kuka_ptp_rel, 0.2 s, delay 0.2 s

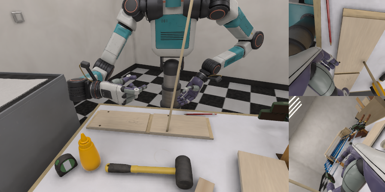R joints 24 29 -15 90 121 -80 19, 440 -84 316, -64 77 6, 76 64 -7, 35, tips 15 10 113, 15 85 114, 6 36 87, -8 32 78, -18 32 70. L joints -44 45 -25 140 -164 31 3, 199 71 117, 69 -72 -9, 19 6 98, 61, tips 15 -10 122, 21 -86 123, 4 -86 123, -13 -86 120, -27 -87 105. Torso joints 434. Camera 933 46 555, -84 -20 -50, -20 98 -5

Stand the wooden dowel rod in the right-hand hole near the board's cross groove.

END
